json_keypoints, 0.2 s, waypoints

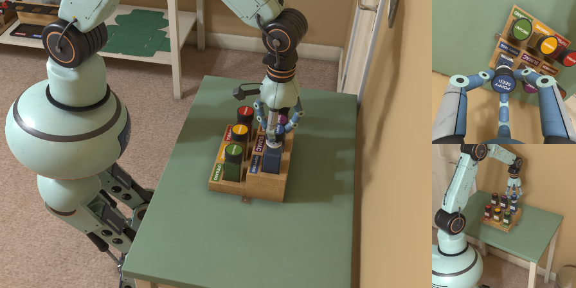R 453 -210 202, 0 0 -100, 29 96 0, 39, tips 0 -27 146, 23 13 146, -25 14 146. Base. Camera 318 -1093 954, 0 74 -67, 100 0 0
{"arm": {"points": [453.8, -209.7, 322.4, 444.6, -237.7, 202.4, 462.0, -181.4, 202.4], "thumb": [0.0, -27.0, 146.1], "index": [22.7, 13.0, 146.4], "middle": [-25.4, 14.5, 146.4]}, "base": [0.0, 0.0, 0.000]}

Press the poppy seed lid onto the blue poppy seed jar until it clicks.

{"arm": {"points": [453.7, -209.7, 300.4, 446.8, -231.1, 180.4, 459.8, -187.9, 180.4], "thumb": [0.0, -14.8, 141.3], "index": [6.0, 3.0, 138.6], "middle": [-9.2, 5.2, 139.2]}, "base": [0.2, 0.4, -0.001]}
